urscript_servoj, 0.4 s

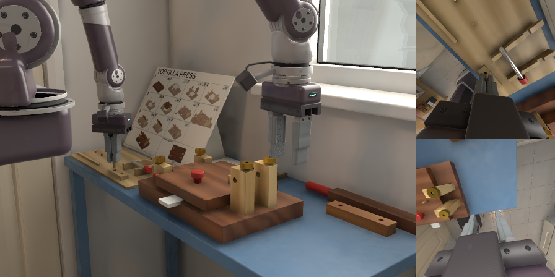R joints 21 26 29 87 1 38 -21, 449 -333 191, 0 1 -100, 0 -100 -1, 42. L joints 13 33 46 88 -2 13 29, 397 265 57, 0 1 -100, 65 -76 -1, 7. Torso joints 762. Base. Camera -123 -876 409, 58 78 -24, 80 -59 -1
servoj([0.3593, 0.4560, 0.5134, 1.5175, 0.0089, 0.6558, -0.3638]) # right
rq_move(140) # right
servoj([0.2193, 0.5674, 0.8041, 1.5384, -0.0301, 0.2319, 0.5137]) # left
rq_move(237) # left
set_torso([0.762])
set_base([0.000, 0.000, 0.0000])

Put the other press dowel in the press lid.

servoj([0.3593, 0.4579, 0.5126, 1.5154, 0.0090, 0.6572, -0.3639]) # right
servoj([0.1115, 0.4215, 0.7438, 1.6204, -0.0058, 0.3597, 0.5061]) # left
rq_move(255) # left
